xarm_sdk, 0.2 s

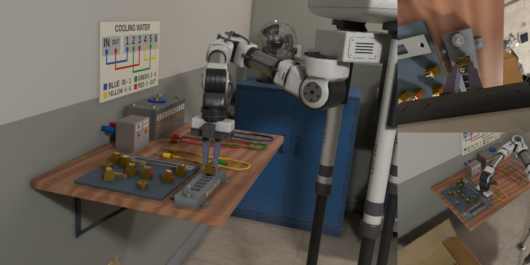R 576 70 63, 0 0 -100, -87 49 0, 17. Base. Camera 847 1292 470, -18 -95 -25, -98 17 6
arm.set_servo_cartesian([576.4, 70.4, 62.8, 179.8, 0.0, -119.4])
arm.set_gripper_position(132)
base.move(0.0, 0.0, 0.0)

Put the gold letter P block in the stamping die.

arm.set_servo_cartesian([576.4, 70.4, 56.8, 179.8, 0.0, -119.3])
arm.set_gripper_position(94)
base.move(-0.1, 0.0, 0.0)
